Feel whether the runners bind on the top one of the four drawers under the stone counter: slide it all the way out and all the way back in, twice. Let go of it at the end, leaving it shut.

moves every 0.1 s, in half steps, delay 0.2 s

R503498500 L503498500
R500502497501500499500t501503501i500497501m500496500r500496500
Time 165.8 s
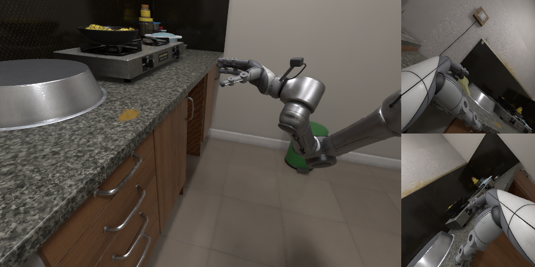C530 R522533406400507500498480598104t509490633i525612635m507613635r489613631e619603410 L475535250491502600593535508104t509510633i525388635m507387635r489387631e572599189

R497506492504498499500t501507501i500493501m500493500r500493500
R492516480507498496500t502510500i500490500m500490500r500490500
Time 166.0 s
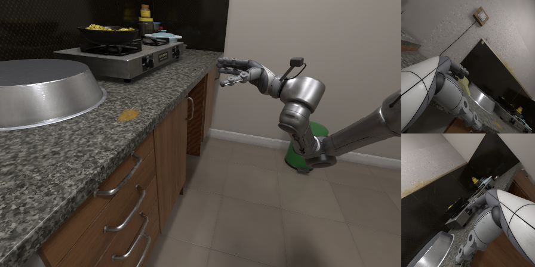C530 R522533406400507500498480598104t509490633i525612635m507613635r489613631e619603410 L475535250491502600593535508104t509510633i525388635m507387635r489387631e572599189

R485528470513496493500t502511500i500490500m500489500r500489500
R476538456518494490500t502509499i500491499m500489500r500489500e507504496
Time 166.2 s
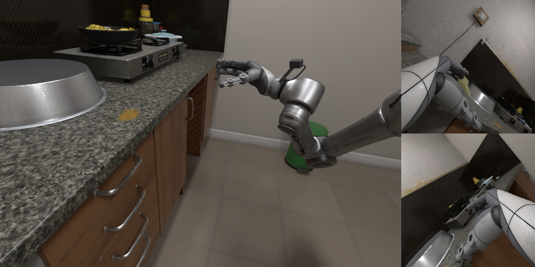C530 R521533405400508499498479598100t509493634i525609636m507609635r489609631e619603410 L475535250491502600593535508104t509510633i525388635m507387635r489387631e572599189

R471548445523492489500t501509500i500491500m500489500r500489500e507502499
R466556435528490486500t502509500i500490500m500489500r500489500e501502496
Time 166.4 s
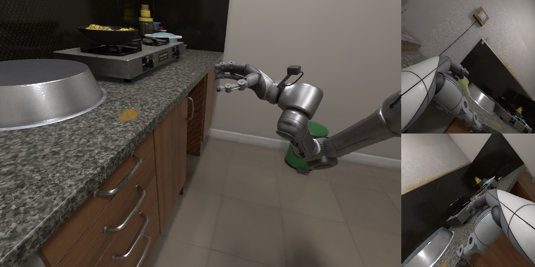C530 R520536402401510499496475597085t510500634i525601636m506602635r489603631e619603409 L475535250491502600593535508104t509510633i525388635m507387635r489387631e572599189

R462562431531490483500t502510500i500490500m500489500r500489500e497502497
R461560429533488485500t502511500i500489500m500489500r500489500e492500497
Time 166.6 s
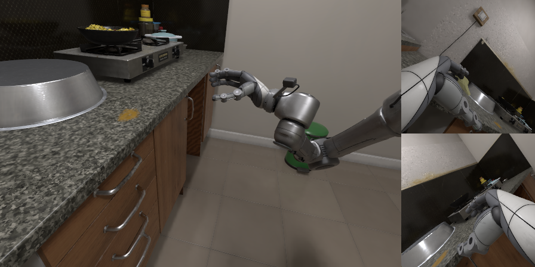C530 R516543395401515497492465593071t511507634i525594636m506594635r489594631e620604409 L475535250491502600593535508104t509510633i525388635m507387635r489387631e572599189

R462558431533488485500t502511500i500489500m500489500r500489500e486498500
R463558432535490485500t502510501i500489500m500489500r500489500e480498500
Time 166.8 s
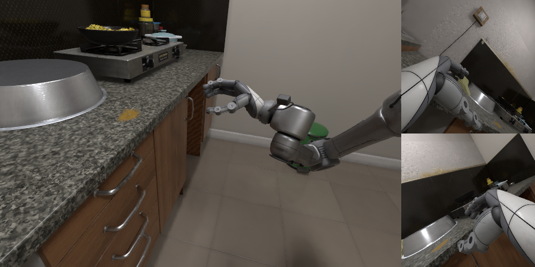C530 R511550388402522496487455588058t512513634i525588636m506587635r489587631e619604408 L475535250491502600593535508104t509510633i525388635m507387635r489387631e572599189

R463554435534490486500t501509501i500494500m500495500r500495500e477494500
R463550438535488487500t501507500i500494500m500495500r500495500e475494500
